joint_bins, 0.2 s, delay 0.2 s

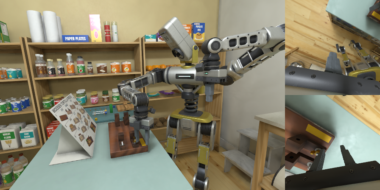R joints 77 22 -85 82 -102 88 -124, 489 -76 72, 0 0 -100, -6 100 0, 46. L joints 141 45 -125 112 -57 83 26, 379 200 288, 0 0 -100, -48 -88 0, 0. Torso joints 462. Base. Camera 1028 321 439, -80 -57 -20, -57 82 -4

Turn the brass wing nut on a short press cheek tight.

128 133 129 125 130 128 119 106 128 128 128 128 128 128 128 0 128 128 128 128
